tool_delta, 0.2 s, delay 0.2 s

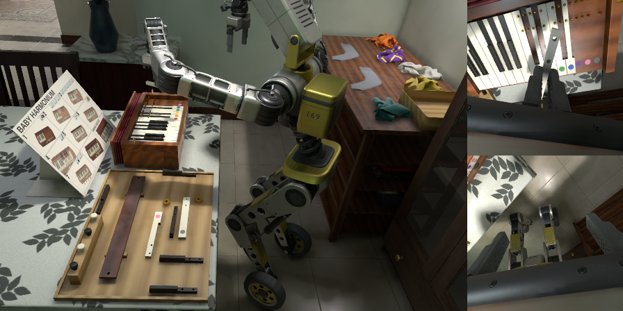R 43 490 1413, 0 100 0, 50 0 87, 110. L -257 586 1221, 1 100 0, 41 0 91, 9. Base. Camera 824, 3 60 80, 100 -6 0

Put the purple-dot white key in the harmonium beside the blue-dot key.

R500500500500500500500 L553555567499501453491
